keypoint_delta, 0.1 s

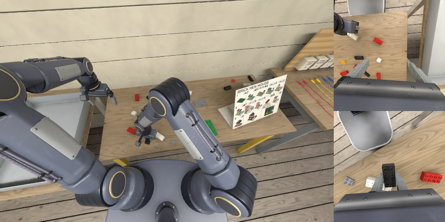R -118 773 294, 0 100 0, -97 0 25, 30. L -332 529 401, 0 100 0, -100 0 2, 110. Base. Camera 836, 0 83 55, 100 0 0

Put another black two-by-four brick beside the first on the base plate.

R564492518470499509528499490 L500500500499500500499500500 B500500500
